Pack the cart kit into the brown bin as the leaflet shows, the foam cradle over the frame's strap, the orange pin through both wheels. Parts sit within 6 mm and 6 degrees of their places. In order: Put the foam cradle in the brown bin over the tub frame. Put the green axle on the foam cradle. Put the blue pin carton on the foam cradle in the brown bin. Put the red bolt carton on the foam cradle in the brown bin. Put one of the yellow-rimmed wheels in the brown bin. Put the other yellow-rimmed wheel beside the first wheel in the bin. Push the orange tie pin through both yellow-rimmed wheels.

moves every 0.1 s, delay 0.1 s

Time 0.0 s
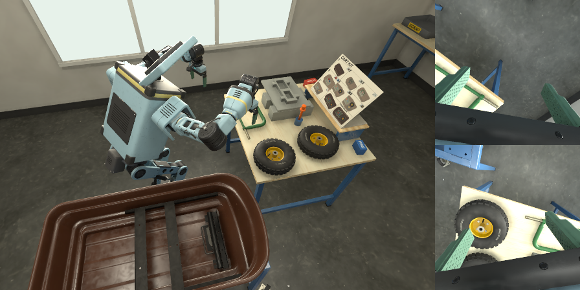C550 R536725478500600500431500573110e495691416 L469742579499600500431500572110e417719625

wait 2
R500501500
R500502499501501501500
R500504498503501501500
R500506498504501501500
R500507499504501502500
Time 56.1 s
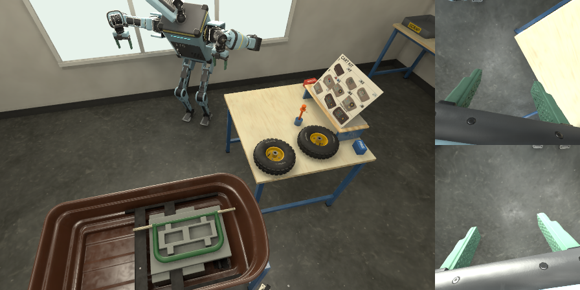C550 R319747696500600501599500487088e295719764 L505747630500600501585500448076e566720666

B495506499
B494507499
B492509499
B491511499
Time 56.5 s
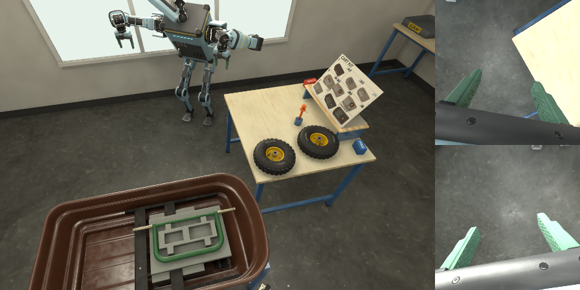C550 R322747697500600501599500487088e299719766 L508747631500600501585500448076e570720667

B490512498
B489513498
B488514498
B487516498
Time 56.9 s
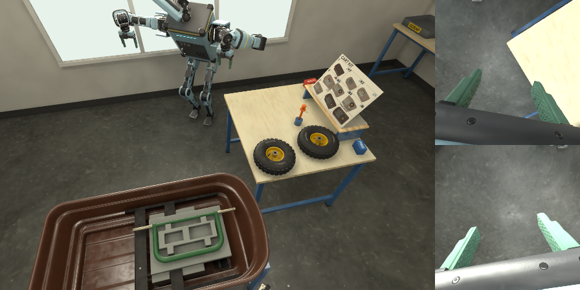C550 R329747701500600501599500486088e306719769 L514747633500600501585500447076e577720669

B486517497
B485518497
B484519497
B483521497
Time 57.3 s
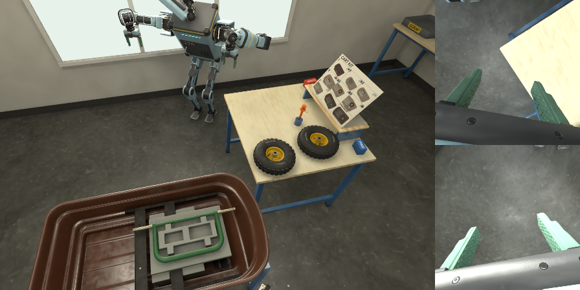C550 R338747705500600501599500485088e316719774 L523747636500600501585500447076e585720671

B482522497
B481524496
B480525496
B479526496
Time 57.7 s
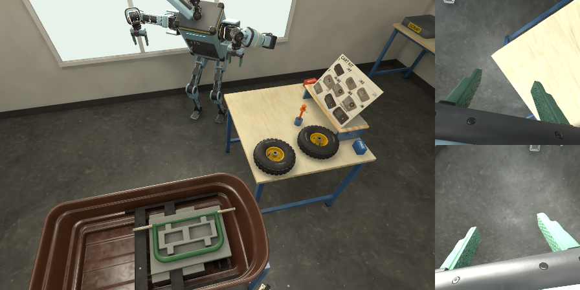C550 R350747711500600501599500484088e328719780 L534747639500600501584501446076e597720674

B478527496
B477528496
B476528496
B475530496
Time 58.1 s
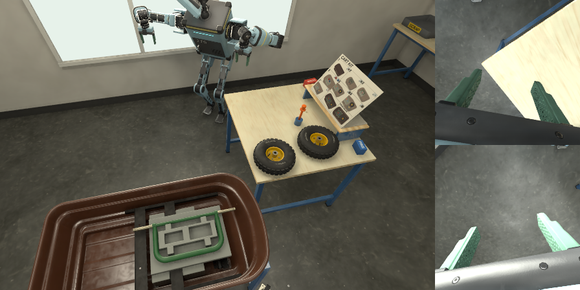C550 R365747717500600501599500483088e344719786 L548747644500600501583501445076e611720677

B474531495
B474532495
B473533495
B473534495
